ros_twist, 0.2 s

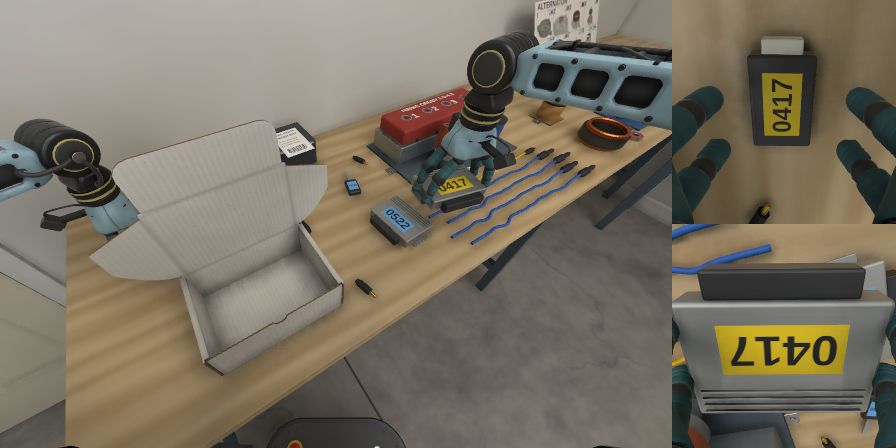R 542 -229 128, 0 -1 -100, -32 95 -1, 112, tips 19 -67 130, 19 65 131, -19 65 131, -19 -67 130. L 450 378 53, 0 0 -100, 86 52 0, 71, tips 19 44 131, 19 -43 131, -19 -43 131, -19 43 131. Base. Head 0 50. Camera 131 0 496, 64 0 -77, 0 -100 0

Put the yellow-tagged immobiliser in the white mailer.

right_twist: {linear: {x: -0.124, y: 0.235, z: 0.005}, angular: {x: -0.01, y: 0.02, z: 0.14}}
right_gripper: {position: 0.101}
right_thumb: {thumb_x: 0.000, thumb_y: 0.000, thumb_z: 0.000}
right_index: {index_x: 0.000, index_y: 0.000, index_z: 0.000}
right_middle: {middle_x: 0.000, middle_y: 0.000, middle_z: 0.000}
right_ring: {ring_x: 0.000, ring_y: 0.000, ring_z: 0.000}
left_twist: {linear: {x: -0.003, y: 0.002, z: -0.095}, angular: {x: 0.00, y: 0.00, z: 0.00}}
left_gripper: {position: 0.062}
left_thumb: {thumb_x: 0.000, thumb_y: -0.013, thumb_z: 0.000}
left_index: {index_x: 0.000, index_y: 0.015, index_z: 0.000}
left_middle: {middle_x: 0.000, middle_y: 0.015, middle_z: 0.000}
left_ring: {ring_x: 0.000, ring_y: -0.015, ring_z: 0.000}
cmd_vel: {linear: {x: 0.000, y: 0.000}, angular: {z: 0.00}}
head: {pan: 0.00, tilt: 0.00}
